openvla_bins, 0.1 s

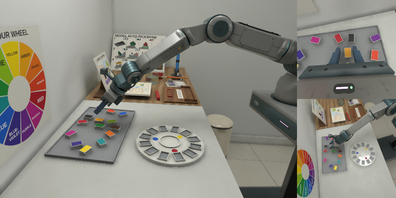R -209 42 911, -65 64 40, 19 -37 91, 36. Base. Camera 463, 4 -93 -37

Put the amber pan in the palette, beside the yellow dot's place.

128 131 129 128 128 128 83 128 128 128
